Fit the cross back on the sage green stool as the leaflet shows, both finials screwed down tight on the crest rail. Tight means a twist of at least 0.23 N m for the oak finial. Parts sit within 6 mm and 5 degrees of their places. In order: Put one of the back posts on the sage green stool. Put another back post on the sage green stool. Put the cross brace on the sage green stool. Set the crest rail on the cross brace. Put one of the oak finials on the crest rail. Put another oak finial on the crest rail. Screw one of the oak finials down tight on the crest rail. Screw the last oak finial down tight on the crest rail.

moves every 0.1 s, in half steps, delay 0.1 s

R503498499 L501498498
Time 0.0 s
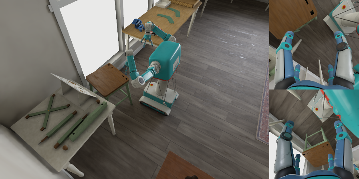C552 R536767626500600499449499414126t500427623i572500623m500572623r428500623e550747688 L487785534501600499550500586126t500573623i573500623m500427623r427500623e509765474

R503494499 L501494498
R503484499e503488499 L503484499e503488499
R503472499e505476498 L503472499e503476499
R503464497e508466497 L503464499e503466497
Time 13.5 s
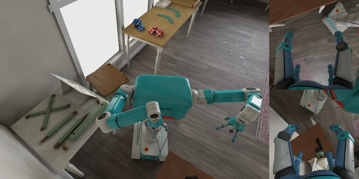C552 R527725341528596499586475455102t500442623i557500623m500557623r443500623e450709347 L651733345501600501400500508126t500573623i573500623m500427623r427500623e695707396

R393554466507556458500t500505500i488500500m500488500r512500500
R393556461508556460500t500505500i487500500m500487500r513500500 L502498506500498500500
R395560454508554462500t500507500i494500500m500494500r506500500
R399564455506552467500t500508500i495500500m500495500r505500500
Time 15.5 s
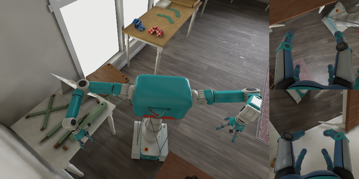C552 R407784345535590473492474404068t500459623i541500623m500541623r459500623e404729430 L652733346500600501400500508126t500573623i573500623m500427623r427500623e695708395

R391512566516484526500
R391512566516484526500e502486506
R391510566513486526500e501488504
R391508566513486526500e500492500
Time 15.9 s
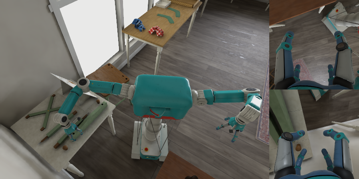C552 R383787360520597487507485401068t500459623i541500623m500541623r459500623e404727432 L652733346500600501400500508126t500573623i573500623m500427623r427500623e695708395

R391512566516486526500e502490496
R396514562515486524500e501494492
R415526548511488520500e500506490
R441540535508492516500e497516490
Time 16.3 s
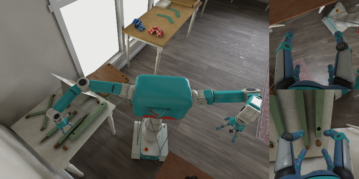C552 R360791374504600498519497402068t500459623i541500623m500541623r459500623e404727430 L652733346500600501400500508126t500573623i573500623m500427623r427500623e695708395

R468546518505496509500e498520491
R491542505e498524494
R500524500
hold
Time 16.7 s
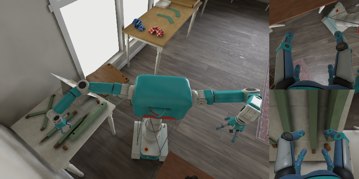C552 R356800376500600500521500402068t500459623i541500623m500541623r459500623e404731429 L652733346500600501400500508126t500573623i573500623m500427623r427500623e695708395

hold
hold
hold
hold
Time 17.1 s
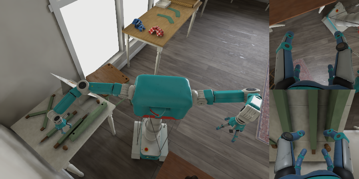C552 R356800376500600500521500402068t500459623i541500623m500541623r459500623e404731429 L652733346500600501400500508126t500573623i573500623m500427623r427500623e695708395

R500494503
hold
hold
hold
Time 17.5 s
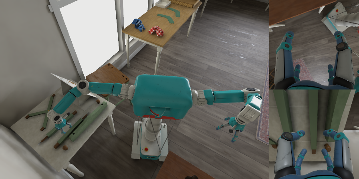C552 R356799377500600500521500402068t500459623i541500623m500541623r459500623e404731429 L652733346500600501400500508126t500573623i573500623m500427623r427500623e695708395

R500520500
R499546498
R496566498498498501500
R496576498
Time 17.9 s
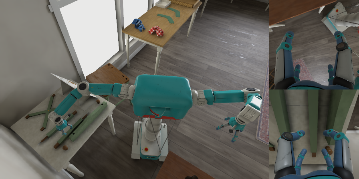C552 R356809376500600500521500402068t500459623i541500623m500541623r459500623e404738428 L652733346500600501400500508126t500573623i573500623m500427623r427500623e695708395

R499572498
R499560498
R500548500
R501538502
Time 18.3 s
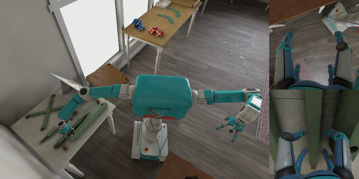C552 R355823376500600500521500402068t500459623i541500623m500541623r459500623e405748425 L652733346500600501400500508126t500573623i573500623m500427623r427500623e695708395

R500522500
hold
hold
hold
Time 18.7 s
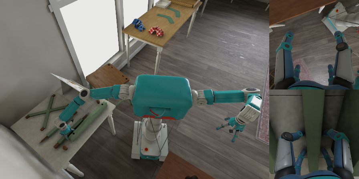C552 R355827376500600499521500402068t500459623i541500623m500541623r459500623e405751424 L652733346500600501400500508126t500573623i573500623m500427623r427500623e695708395

R500494503t500505500i495500500m500495500r505500500
hold
R500496503t500505500i495500500m500495500r505500500
R498496504t500505500i495500500m500494500r505500500
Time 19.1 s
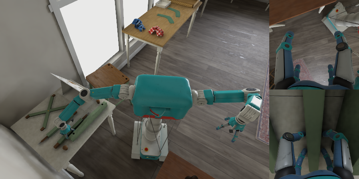C552 R355826376500600499521500402060t500463623i537500623m500537623r463500623e405750425 L652733346500600501400500508126t500573623i573500623m500427623r427500623e695708395

Rt500505500i495500500m500494500r505500500
Rt500505500i495500500m500494500r505500500
Rt500505500i495500500m500494500r505500500
Rt500505500i495500500m500494500r505500500
